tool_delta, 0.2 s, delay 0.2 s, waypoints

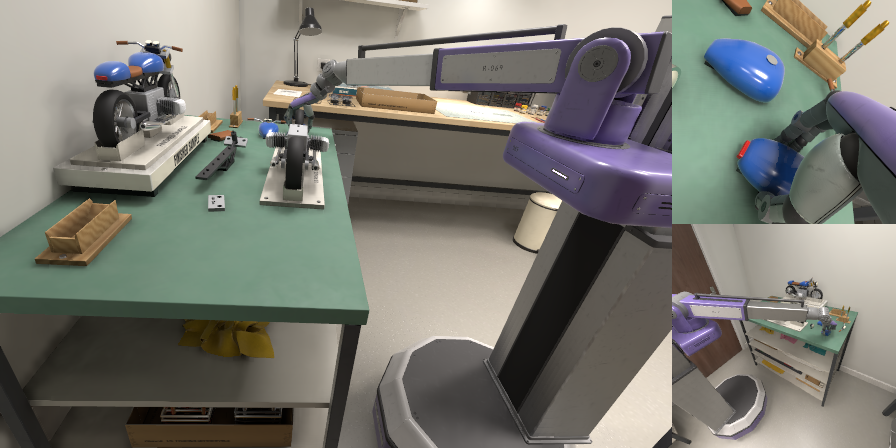R -105 321 1287, 0 100 0, -99 0 13, 43, tips 15 16 122, 24 73 123, 7 75 122, -8 30 75, -18 31 67. Base. Camera 1201, 5 48 88, 99 -11 0

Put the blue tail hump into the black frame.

R502501500501500500485t501516497i499488498m499492498r500498492l501499491 B500500499
